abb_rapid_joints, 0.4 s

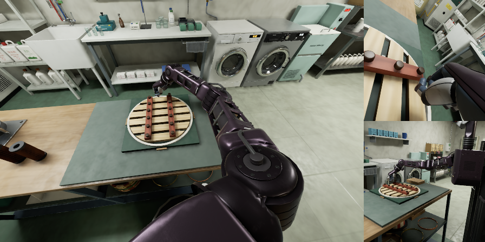R joints 62 42 -52 57 76 -59 -23, 640 -298 87, 0 0 -100, 90 44 0, 0, tips 29 54 85, 17 35 53, 4 34 54, -8 32 50, -19 32 46. Torso joints 630. Base. Head -38 52. Camera 111 -49 564, 49 -38 -78, -62 -78 0
MoveAbsJ [62.3,42.3,-51.6,56.5,76.1,-58.8,-22.9], vmax, fine, tool0;
g_MoveTo 0.0;
Set_thumb [28.8,54.4,85.4];
Set_index [17.3,35.5,53.1];
Set_middle [4.4,34.2,53.5];
Set_ring [-8.0,31.8,49.7];
Set_little [-18.6,31.7,46.2];
Set_torso [629.7];
Set_base [0.0,0.0,0.0];
Set_head [-38.3,51.5];

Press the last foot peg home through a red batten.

MoveAbsJ [58.8,51.1,-51.2,59.8,83.4,-58.2,-28.8], vmax, fine, tool0;
Set_thumb [29.0,54.8,85.3];
Set_middle [4.8,33.9,54.3];
Set_ring [-8.1,31.8,49.6];
Set_little [-18.5,31.8,46.1];
Set_base [0.1,0.1,0.0];
